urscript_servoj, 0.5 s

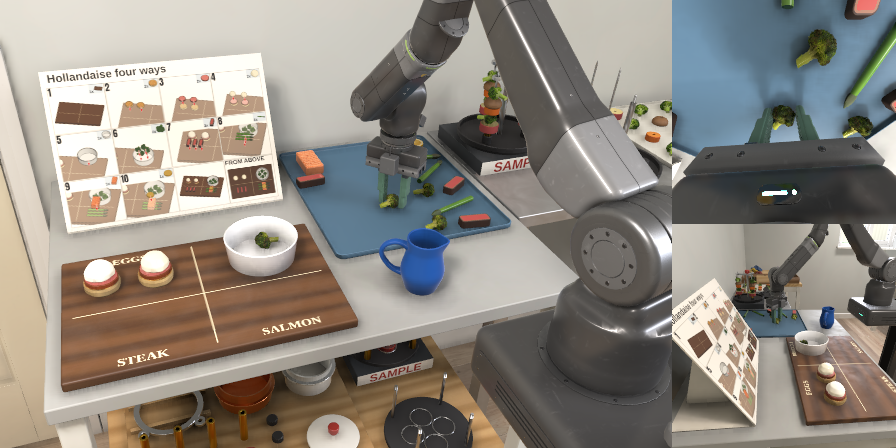R joints -11 60 76 0 44 59, 624 44 21, -1 0 -100, -74 -67 1, 33. Torso joints 517. Base. Camera -384 551 696, 78 -30 -55, -34 -94 3
servoj([-0.1940, 1.0396, 1.3290, -0.0012, 0.7766, 1.0265])
rq_move(179)
set_torso([0.517])
set_base([0.000, 0.000, 0.0000])

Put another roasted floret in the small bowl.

servoj([-0.1934, 0.9991, 1.3327, -0.0011, 0.8135, 1.0259])
rq_move(181)
set_base([0.000, 0.000, -0.0001])
